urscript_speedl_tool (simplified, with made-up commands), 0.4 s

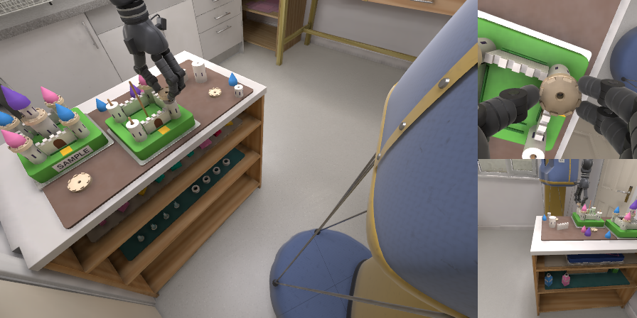R -237 348 536, 1 100 0, 89 -1 -46, 39, tips 0 -30 176, 15 31 178, -15 32 178. Camera 1305, -5 79 61, 100 6 0

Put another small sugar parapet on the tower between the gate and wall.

speedl(in_tool([0.002, -0.001, 0.043, 0.00, 0.00, 0.00]), a=5)
rq_move(214)
set_thumb([0.000, 0.000, 0.000])
set_index([0.000, 0.000, 0.000])
set_middle([0.000, 0.000, 0.000])
